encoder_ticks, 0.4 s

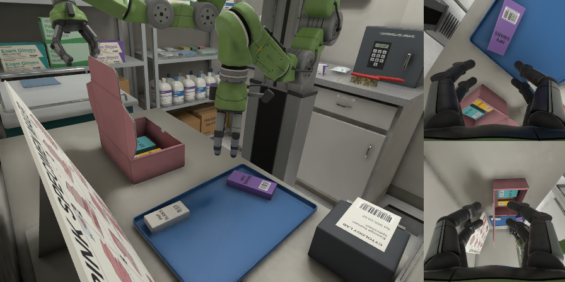R joints 12 29 50 36 142 159 -66, 620 -187 1130, 1 48 -87, -100 2 0, 44, tips 18 -30 146, 18 30 146, -18 30 147, -18 -31 146. L joints 9 -26 68 75 112 158 -33, 433 249 994, 0 0 -100, 72 69 0, 68, tips 18 42 147, 18 -42 147, -18 -42 146, -18 42 147. Torso joints 809. Base. Camera 823 639 1279, -58 -67 -46, -77 64 5
2181,2383,2619,2454,3666,3862,1296,44,18,-30,146,18,30,146,-18,30,147,-18,-31,146,2145,1749,2817,2906,3321,3842,1670,68,18,42,147,18,-42,147,-18,-42,146,-18,42,147,809,0,0,2048

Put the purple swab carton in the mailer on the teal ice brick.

2181,2383,2618,2455,3666,3862,1297,44,18,-30,146,18,30,146,-18,30,147,-18,-30,146,2270,1690,2841,2906,3398,3748,1424,69,18,43,147,18,-43,147,-18,-42,146,-18,42,147,809,0,0,2048
